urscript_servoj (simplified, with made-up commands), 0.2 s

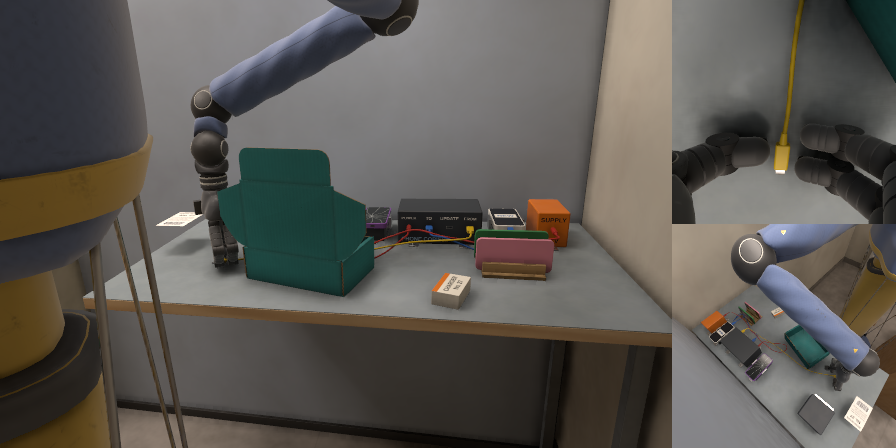R joints 73 56 -109 118 -65 -23 -32, 535 -318 4, -1 0 -100, -100 -1 1, 22, tips 0 -23 157, 15 22 159, -15 20 159. Torso joints 846. Base. Camera -478 -249 400, 90 -31 -31, -34 -94 -5
servoj([1.2810, 0.9755, -1.9003, 2.0608, -1.1314, -0.3990, -0.5567])
rq_move(218)
set_thumb([0.000, -0.023, 0.157])
set_index([0.015, 0.022, 0.159])
set_middle([-0.015, 0.020, 0.159])
set_torso([0.846])
set_base([0.000, 0.000, 0.0000])

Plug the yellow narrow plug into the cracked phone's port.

servoj([1.2803, 0.9760, -1.9004, 2.0603, -1.1295, -0.4004, -0.5593])
rq_move(213)
set_thumb([0.000, -0.025, 0.158])
set_index([0.015, 0.023, 0.160])
set_middle([-0.015, 0.023, 0.160])
set_base([0.000, 0.000, 0.0001])
